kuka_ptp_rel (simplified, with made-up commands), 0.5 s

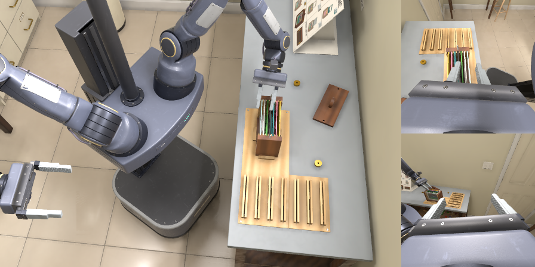R joints -7 -37 -57 98 35 88 78, 228 -433 1313, 78 59 -21, 62 -77 16, 110. L joints -5 29 -44 119 63 63 29, 403 224 996, 29 -71 -64, -93 -37 -1, 36. Torso joints 581. Base. Camera 731 -473 2169, -33 36 -87, 80 60 -6

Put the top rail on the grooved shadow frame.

R: PTP_REL {A1 0.00, A2 -0.03, A3 -0.04, A4 -0.01, A5 -0.01, A6 0.05, A7 -0.01}
L: PTP_REL {A1 -5.01, A2 8.78, A3 -0.07, A4 -22.48, A5 -26.66, A6 10.43, A7 -0.30}
L: GRIP(40.0)
